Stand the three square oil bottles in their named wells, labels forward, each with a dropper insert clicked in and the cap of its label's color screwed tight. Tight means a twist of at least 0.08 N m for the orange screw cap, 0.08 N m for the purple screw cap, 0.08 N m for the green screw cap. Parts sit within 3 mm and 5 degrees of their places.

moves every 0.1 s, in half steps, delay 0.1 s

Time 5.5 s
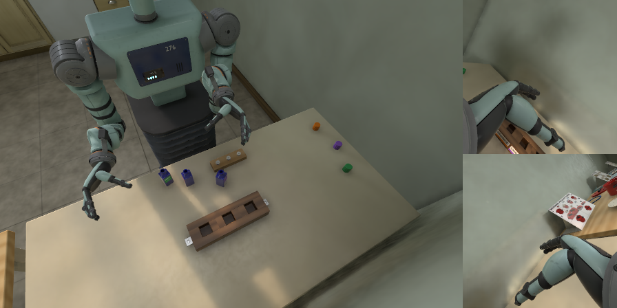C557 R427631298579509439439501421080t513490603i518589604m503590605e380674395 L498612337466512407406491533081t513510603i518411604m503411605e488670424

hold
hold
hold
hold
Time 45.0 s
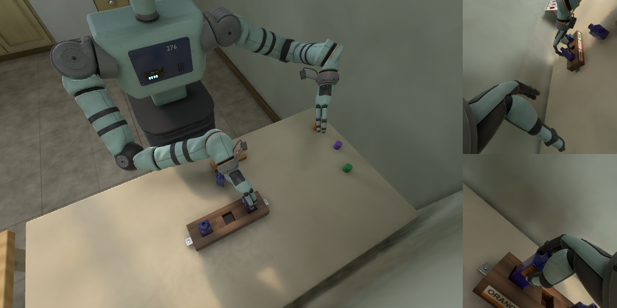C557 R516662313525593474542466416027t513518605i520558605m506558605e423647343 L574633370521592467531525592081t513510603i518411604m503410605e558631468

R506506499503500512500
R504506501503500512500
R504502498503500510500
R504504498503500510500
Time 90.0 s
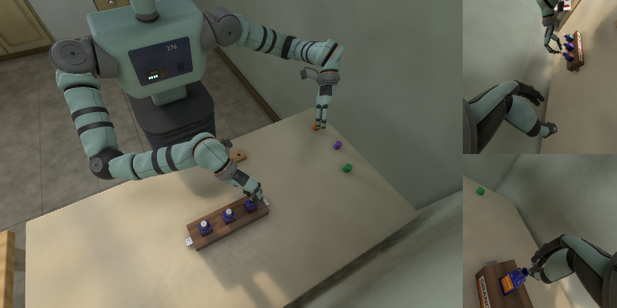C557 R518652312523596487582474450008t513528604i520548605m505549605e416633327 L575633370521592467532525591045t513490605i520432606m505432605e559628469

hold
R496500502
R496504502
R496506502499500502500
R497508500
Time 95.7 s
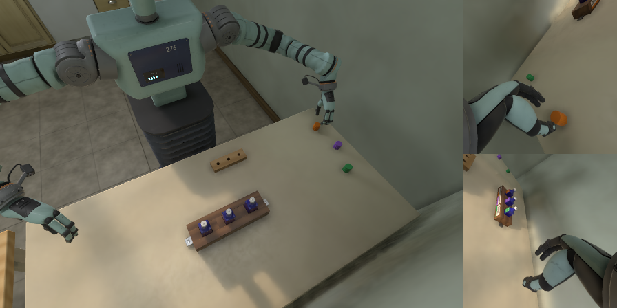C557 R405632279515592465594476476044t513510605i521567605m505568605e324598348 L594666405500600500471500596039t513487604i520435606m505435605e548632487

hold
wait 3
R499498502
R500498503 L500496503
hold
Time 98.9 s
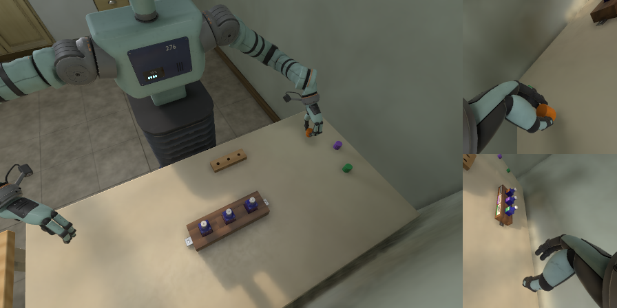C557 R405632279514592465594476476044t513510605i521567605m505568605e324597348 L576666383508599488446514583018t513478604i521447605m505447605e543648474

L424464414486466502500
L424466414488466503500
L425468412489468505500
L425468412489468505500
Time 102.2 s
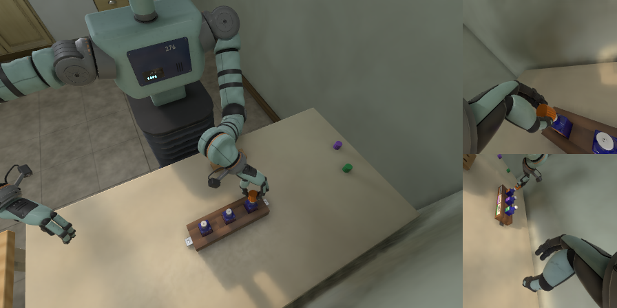C557 R405632279514592465594476476044t513510605i521567605m505568605e324597349 L519652313505598479401507508018t513478605i521447605m505447605e506647389

L499508504e509500501
L501504506e508500503
L501500508e506500502
L500502507e504500501
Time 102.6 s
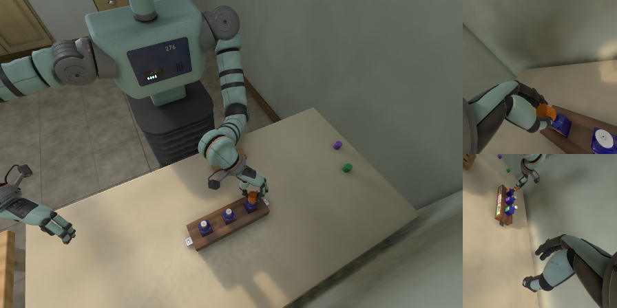C557 R405632279514592465594476476044t513510605i521567605m505568605e324597349 L519654313505598479401507508018t513478605i521447605m505447605e507648390

L499502504e503500500
L501500498e505496496
L503500492502498501500e506490492
L503500492512498504500e498478482
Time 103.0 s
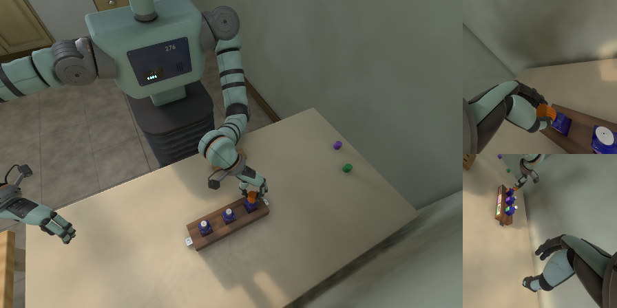C557 R405632279514592465594476476044t513510605i521567605m505568605e324597349 L519655313505598479401507508018t513478605i521447605m505447605e508647389

L504500495524500505500e493470473
L501500498526502504500e493466473
L500500500524502505500t504479493
L500498500512500504500e499480484
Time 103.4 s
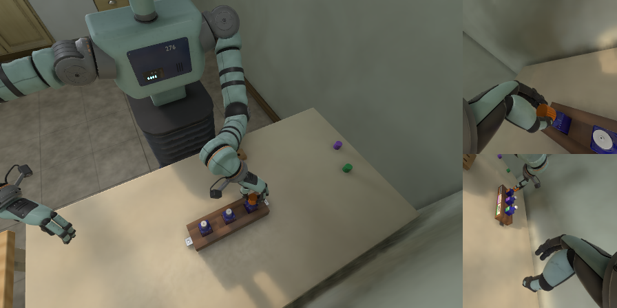C557 R405632279514592465594476476044t513510605i521567605m505568605e324597349 L519656312502600496400502509018t513478605i521447605m505447605e506640384

hold
L502496504500500500500
hold
Lt502480493i497512496m500507497
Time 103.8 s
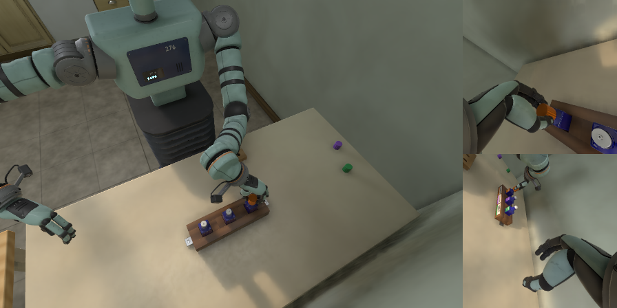C557 R405632279514592465594476476044t513510605i521567605m505568605e324597349 L519656312501600499400501508018t514478604i521447606m505447605e506640383

L499498502t502481494
L499500502502506501500
L500498500502544501500e569496517
L500498503500588500500t501482495i499511497m499507498
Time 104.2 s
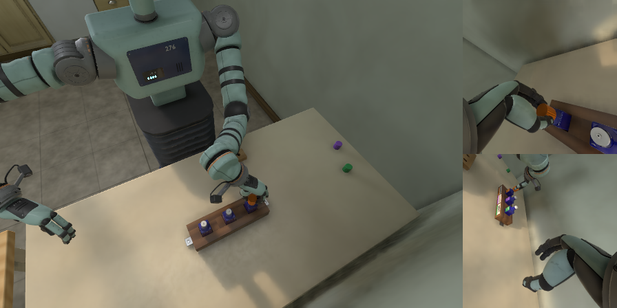C557 R404632279515592465594476476044t513510605i521567605m505568605e324597349 L519656311500600500401500515018t514478604i519447606m506447605e512640385

L503500507502610501500
L503498507502616501500
L499498504500618503500
L498498503500618503500
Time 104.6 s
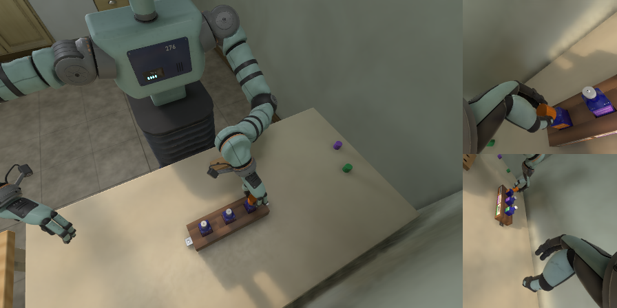C557 R405632279514592464594476476044t513510605i521567605m505568605e324597349 L519656312501600501443500582018t514478605i520446606m505447606e538635397

L500500503500616503500
L500500503500616503500
L502498504500616503500
L503498502500616503500
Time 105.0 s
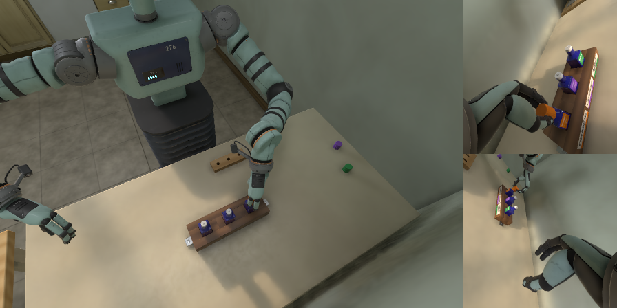C557 R405632279515592465594476476044t513510605i521567605m505568605e324597349 L519657312502600501527498596018t513478605i520447606m505447606e545631401

L502500501500616503500
L502500501500616503500t501486496i498509497m500505498
L500498503499610502500t500495499i499504499m500502499
L500498503499602502500t500501500i500499500m500499500
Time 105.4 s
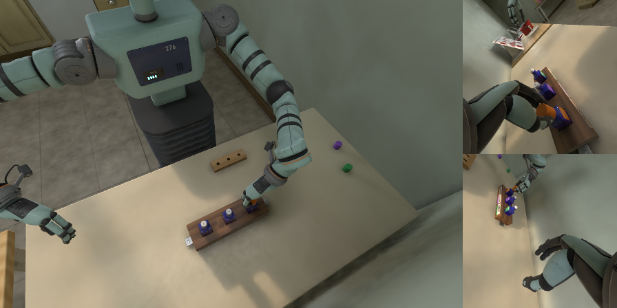C557 R405632279514592465594476476044t513510605i521567605m505568605e324597349 L519657312501600501591499541019t514478605i520446606m505447606e538622388

L500498503500574500500t500501500i500499500m500499500
L499498504501532498500t500502500i500498500m500498500
L501498506501478498500t500502500i500498500m500498500
L503498507501426498500t500504500i500494500m500494500
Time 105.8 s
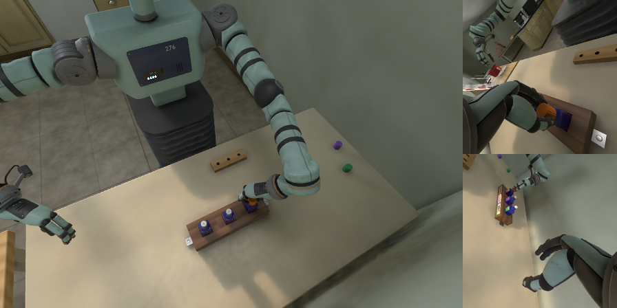C557 R404632278515592465594476476044t513510605i521567605m505568605e324597349 L519657311500600500600500502023t514480605i520444606m505445606e532616382

L503498507500398500500t499505500i500493500m500493500e565570581
L501496506497388500500t499503500
L500496503497384500500t499501500i500498500
L496496502497384500500i500500499e525528548
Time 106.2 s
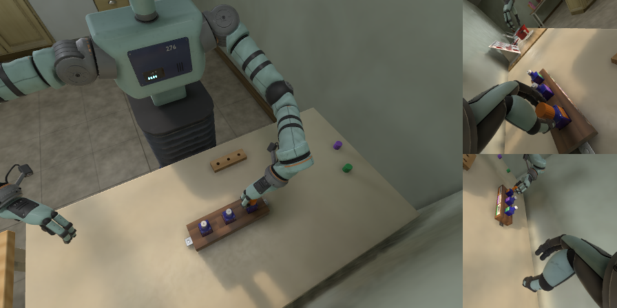C557 R405632279514592465594476476044t513510605i521567605m505568605e324597349 L519657312502600501571498571034t513484605i520437606m505438606e545628398

L496496502497386500500
L499496502496386502500
L500496503497384500500m501500500
L499496502497384500500e455516463
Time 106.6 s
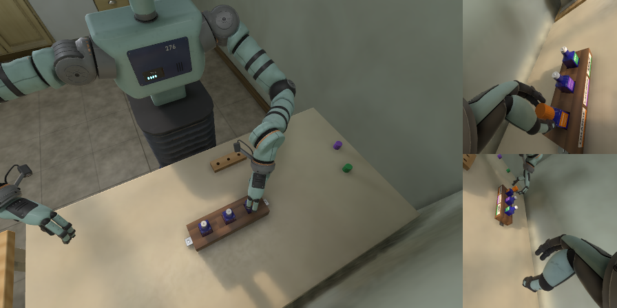C557 R405632279514592465594476476044t513510605i521567605m505568605e324597349 L519657312500600502491498600034t513484605i520438605m505438606e544631400

L500496500498384499500
L500496500498384499500
L499494502500384497500t500494500i500505500m500506500
L500492503500384497500
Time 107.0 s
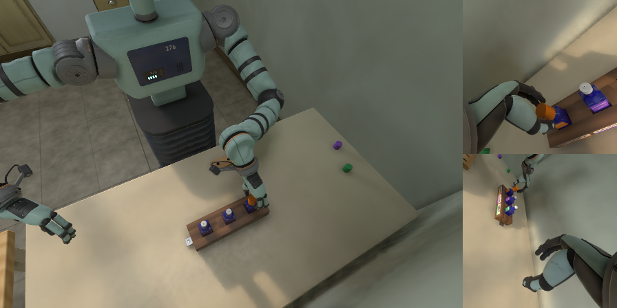C557 R405632279514592465594476476044t513510605i521567605m505568605e324597349 L519657312498600500418498557034t513484605i520438605m506438606e527635389

L498496503501412496500t500494499m500506499
L496500505501458496500t500494499i500505500m500506499
Lt500495500i500505500m500506500
Lt500501500i500505500m499500500
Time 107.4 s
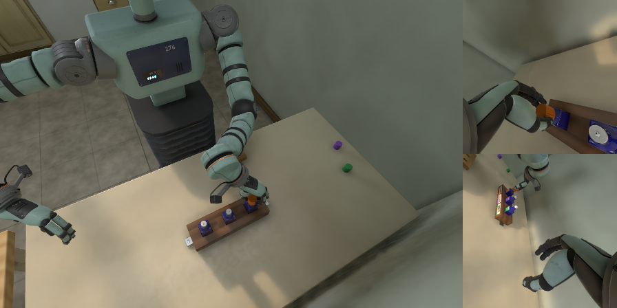C557 R404632278515592465594476476044t513510605i521567605m505568605e324597349 L519657312499600500400499509021t513478604i520444605m506444605e512637383

Lt500498499i499501499m499502499
L500496503498526499500t501491498i499503499m499504498
L499496502500572500500t501487497i499503499m500506498
L502498504502604501500t501487497i499505499
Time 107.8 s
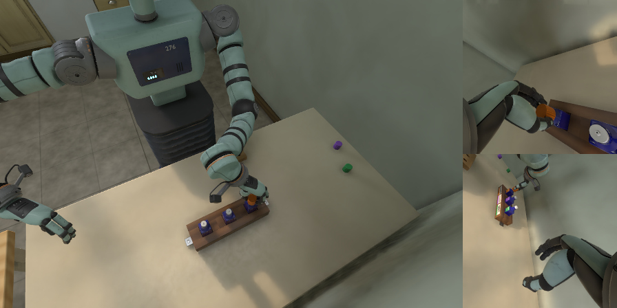C557 R404632278515592465594476476044t513510605i521567605m505568605e324597349 L519657312500600500403501524020t513478604i520445605m505445605e522636386

L503498507502616501500t500487496i499506498m500506497
L501498506500618503500t500486496i499507498m500507497
L500498503500616503500t500485496m500508497
L500496503499616502500i499508498
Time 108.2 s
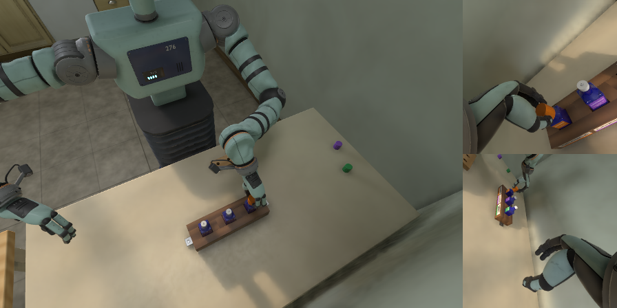C557 R405632279514592465594476476044t513510605i521567605m505568605e324597349 L519657312501600501455499589019t513476604i520445605m505445605e542631398

L500496503499616502500
L503498502499616504500
L503498502499616504500
L502498501500616503500e476482461
